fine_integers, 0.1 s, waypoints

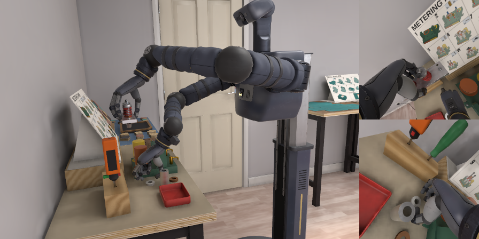R 565 96 16, 0 0 -100, 100 1 0, 26, tips 16 18 107, 16 76 107, 6 43 74, -10 40 66, -22 39 59. L 625 106 273, 0 0 -100, -100 -1 0, 38, tips 16 -21 124, 21 -74 126, 4 -74 126, -12 -74 122, -28 -70 109. Base. Camera 644 990 426, -22 -95 -20, -97 23 -5
56532,9603,1568,22058,22364,-66,2609,1640,1843,10660,1620,7564,10738,601,4341,7393,-992,4028,6601,-2156,3931,5947,62505,10619,27270,22332,-22072,60,3819,1554,-2054,12447,2074,-7359,12564,407,-7385,12553,-1213,-7356,12217,-2788,-6980,10908,0,0,0

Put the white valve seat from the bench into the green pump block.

56321,9763,-445,22137,22341,-30,1868,1639,2293,10660,1675,7019,10740,603,4342,7405,-1000,4020,6464,-2106,3936,5953,62462,10558,27477,22354,-22106,-37,2330,1695,-5073,11535,2024,-5572,12151,445,-6408,12257,-1164,-6795,12118,-2780,-6965,10906,0,0,-2
